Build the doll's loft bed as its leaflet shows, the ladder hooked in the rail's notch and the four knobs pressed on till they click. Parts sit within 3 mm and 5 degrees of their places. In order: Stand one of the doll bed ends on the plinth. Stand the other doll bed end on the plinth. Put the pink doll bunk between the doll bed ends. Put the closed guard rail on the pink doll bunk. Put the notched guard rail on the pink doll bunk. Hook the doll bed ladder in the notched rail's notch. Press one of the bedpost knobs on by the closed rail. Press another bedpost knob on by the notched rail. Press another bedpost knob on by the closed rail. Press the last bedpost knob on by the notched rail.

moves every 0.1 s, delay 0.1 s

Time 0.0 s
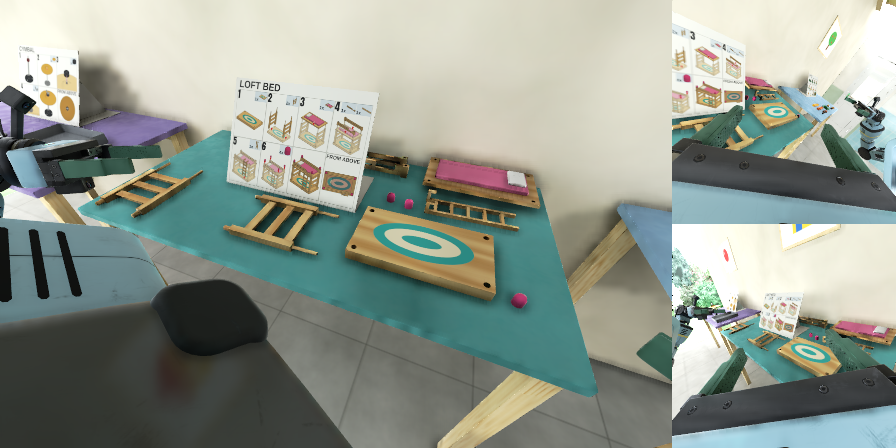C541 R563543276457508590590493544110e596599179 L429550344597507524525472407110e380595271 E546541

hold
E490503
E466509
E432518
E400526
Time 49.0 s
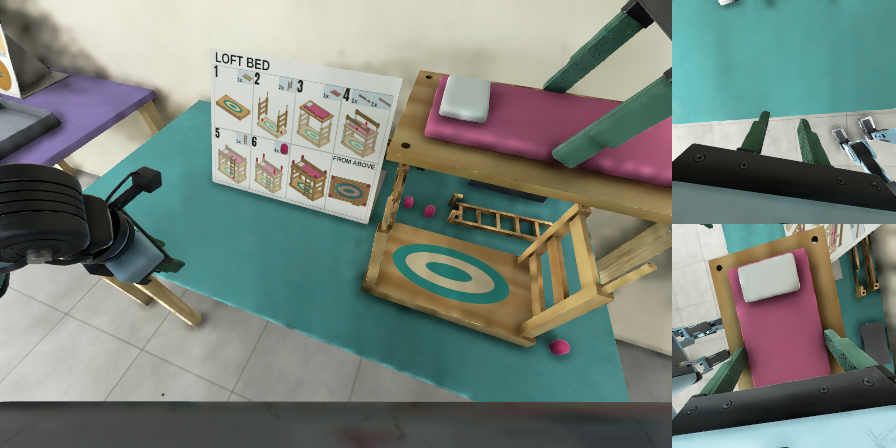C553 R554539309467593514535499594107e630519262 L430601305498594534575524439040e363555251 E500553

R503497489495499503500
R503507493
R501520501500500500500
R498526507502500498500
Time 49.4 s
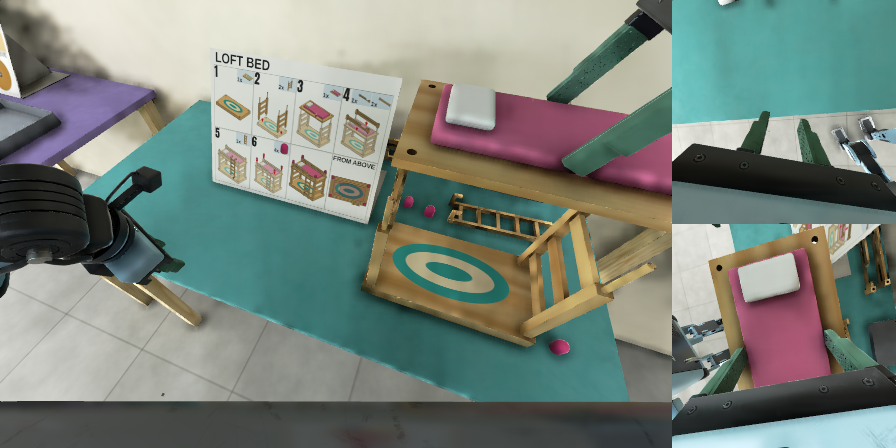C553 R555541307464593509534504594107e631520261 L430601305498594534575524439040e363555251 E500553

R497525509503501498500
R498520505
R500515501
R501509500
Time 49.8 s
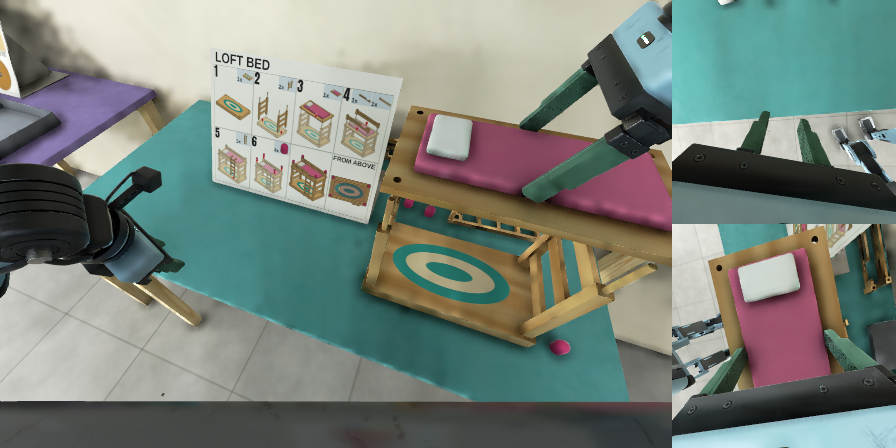C553 R554552309466593512535500594107e632525261 L430601305498594534575524439040e363555251 E500553

R501505500
R500501500
hold
hold
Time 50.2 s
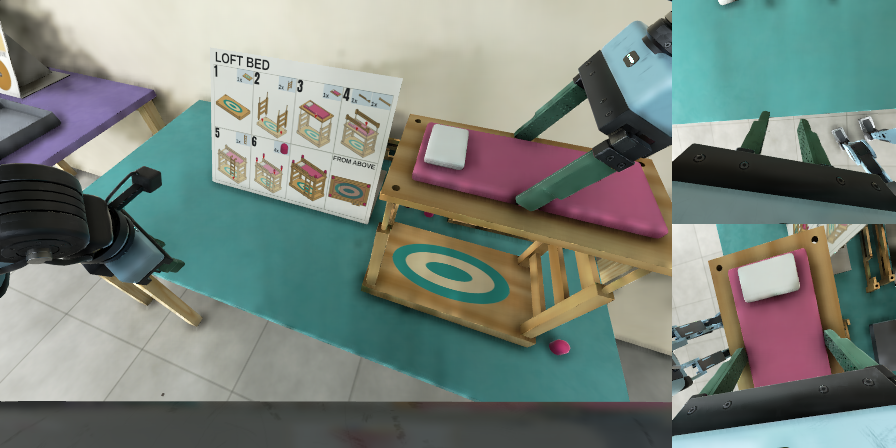C553 R554554309467593512535500594107e633526261 L430601305498594534575524439040e363555251 E500553

hold
R499503502
R498507503500499501500
R499508502499499501500
R500506501
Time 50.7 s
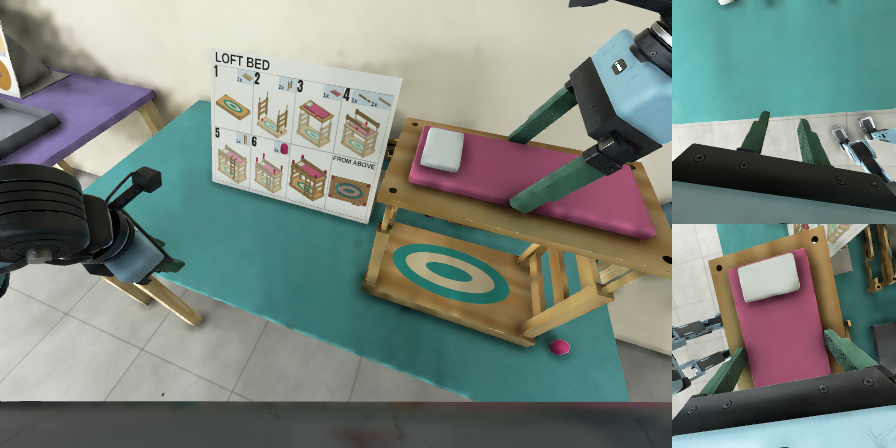C553 R553556310466593512534501594107e633527261 L430601305498594534575524439040e363555251 E500553

R500504500e501498498
R500502500
R500500500
hold
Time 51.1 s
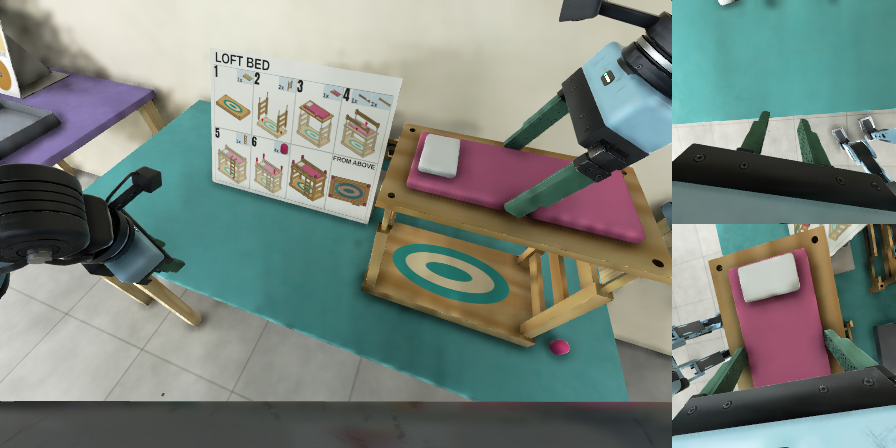C553 R553558311466593511534501594107e633527261 L430601305498594534575524439040e363555251 E500553

hold
hold
R500505499
R500511499
R501516500
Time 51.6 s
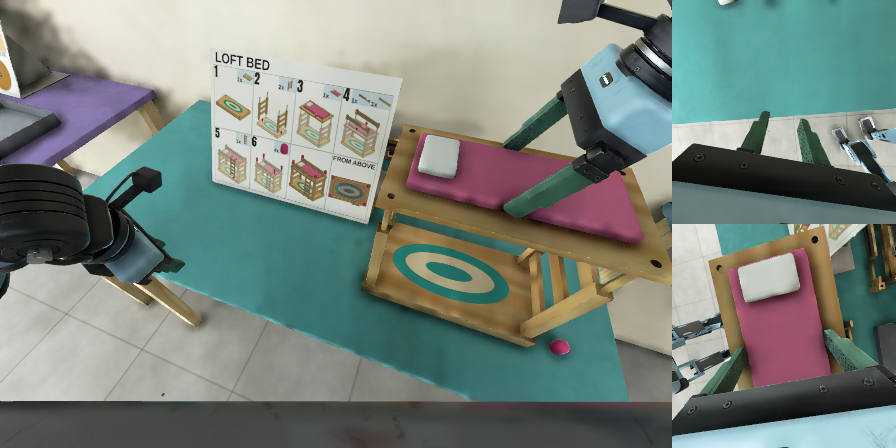C553 R553560310466593511534501594107e633528261 L430601305498594534575524439040e363555251 E500553

R501517500
R500517500
R500517499
R500514499
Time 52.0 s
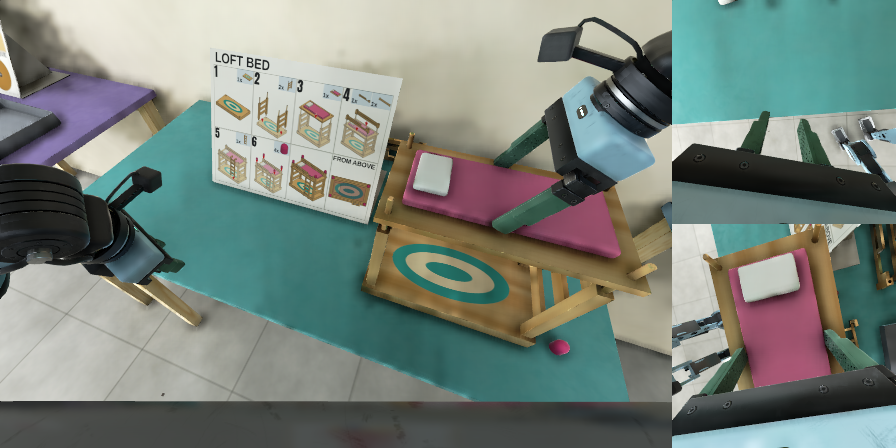C553 R553568311466593511534501594107e634531260 L430601305498594534575524439040e363555251 E500553

R500510499
R500506500
R500503500
hold
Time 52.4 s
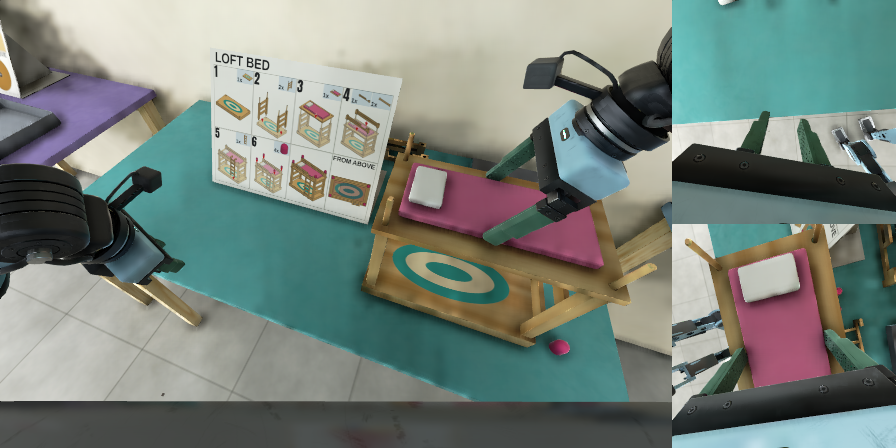C553 R553572310466593512534501594107e634533260 L430601305498594534575524439040e363555251 E500553

hold
R500501500500500500510
hold
hold
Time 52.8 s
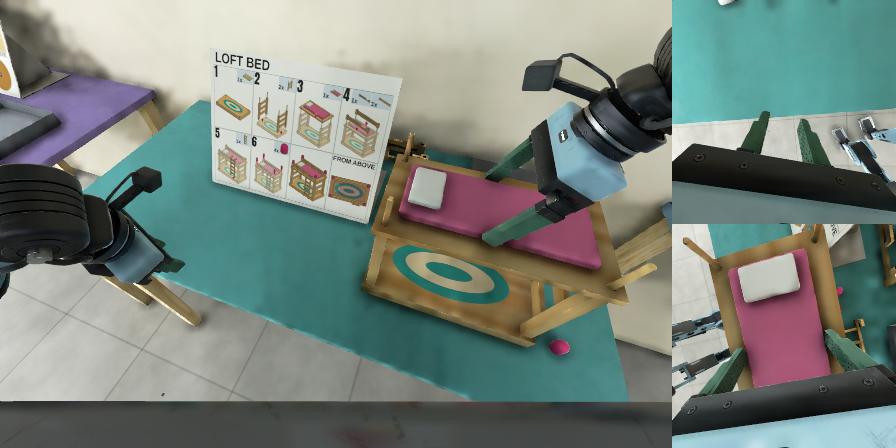C553 R553573311465593511534501594110e634533260 L430601305498594534575524439040e363555251 E500553

hold
R502493499
R503485499
R504478499
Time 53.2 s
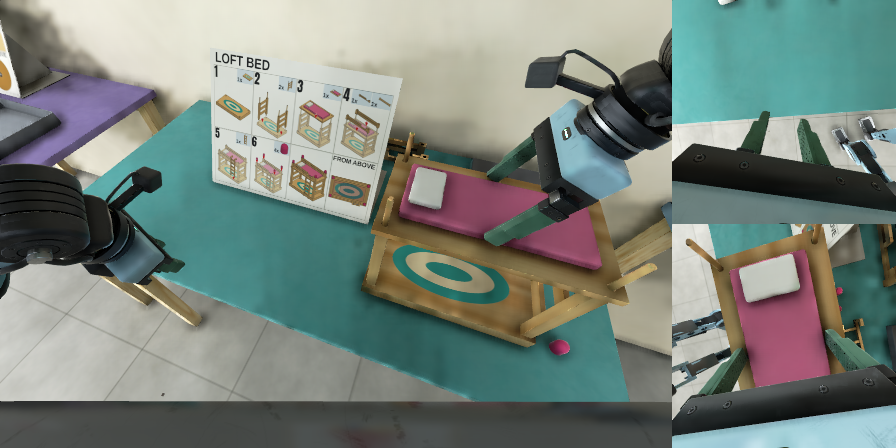C553 R554570310466593511534501594110e635532260 L430601305498594534575524439040e363555251 E500553

R505473500500501500500
R507468504500502500500e498485499
R508465508500502500500
R510458513500503500500
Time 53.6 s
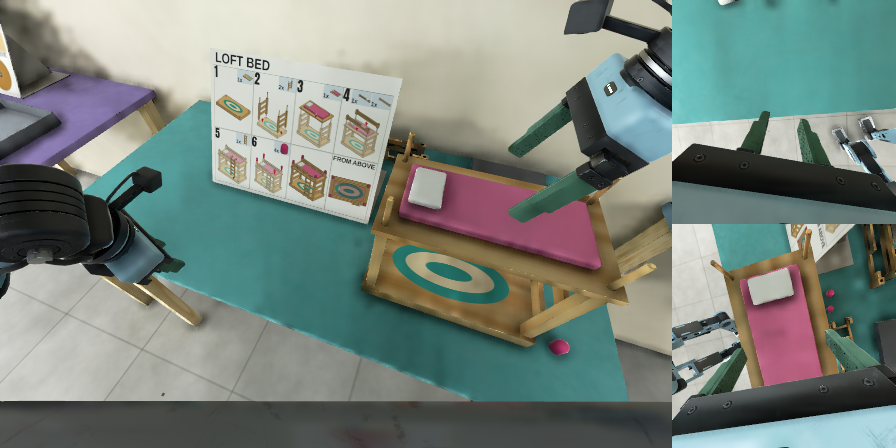C553 R556559311466593512536501593110e634529259 L430601305498594534575524439040e363555251 E500553

R511453517500504500500
R512450520501505500500
R514453523501505500464
R518471528501507500500
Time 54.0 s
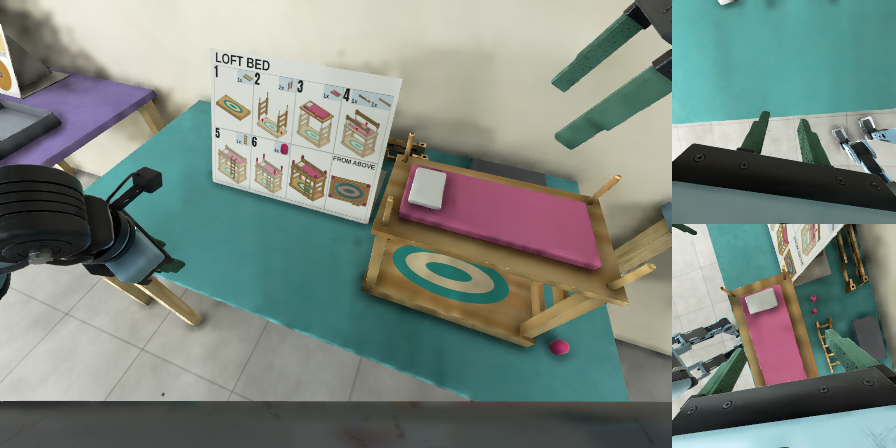C553 R561538319466593515541501591108e631522262 L430601305498594534575524439040e363555251 E500553

R520492533500508500460e493493506
R519509530500507499464
R515514523501505499470
R509513515501504500500
